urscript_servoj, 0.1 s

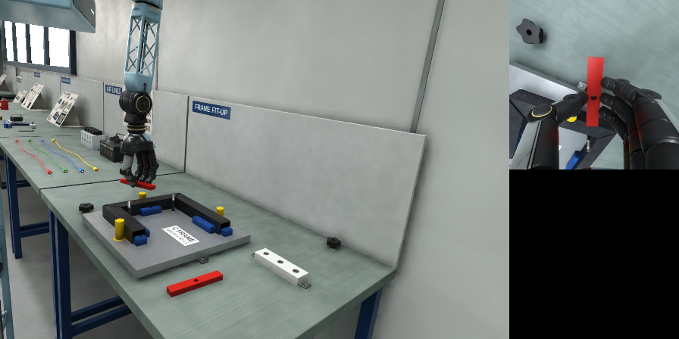R joints -61 74 4 111 27 -10 -14, 285 457 111, 4 4 -100, 66 75 6, 19, tips 0 -22 174, 30 20 178, 0 20 177, -30 20 177. Torso joints 966. Camera 277 -773 481, 34 91 -24, 94 -32 10
servoj([-1.0628, 1.2973, 0.0627, 1.9372, 0.4754, -0.1699, -0.2367])
rq_move(223)
set_thumb([0.000, -0.022, 0.174])
set_index([0.030, 0.020, 0.178])
set_middle([0.000, 0.020, 0.177])
set_ring([-0.030, 0.020, 0.177])
set_torso([0.966])

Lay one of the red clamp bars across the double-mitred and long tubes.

servoj([-0.9377, 1.2671, 0.0539, 1.9720, 0.3143, -0.1659, -0.3506])
rq_move(248)
set_thumb([0.000, 0.001, 0.164])
set_index([0.030, 0.006, 0.173])
set_middle([0.000, 0.007, 0.173])
set_ring([-0.030, 0.007, 0.173])
